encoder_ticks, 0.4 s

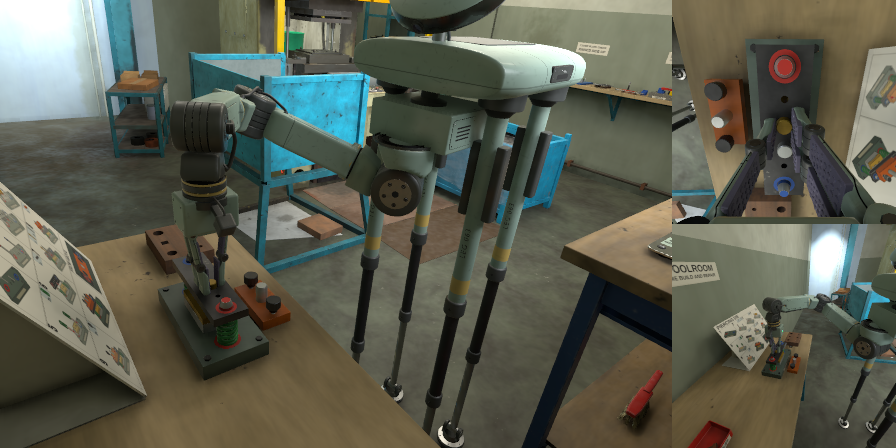R joints 59 110 -77 104 -68 97 -31, 687 -25 112, 0 0 -100, 98 -18 0, 16. Torso joints 614. Base. Camera 1000 522 523, -67 -60 -44, -69 72 7
2721,3295,1172,3235,1278,3152,1697,16,614,0,0,2048

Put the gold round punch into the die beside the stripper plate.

2722,3294,1172,3236,1278,3151,1697,27,614,0,0,2048
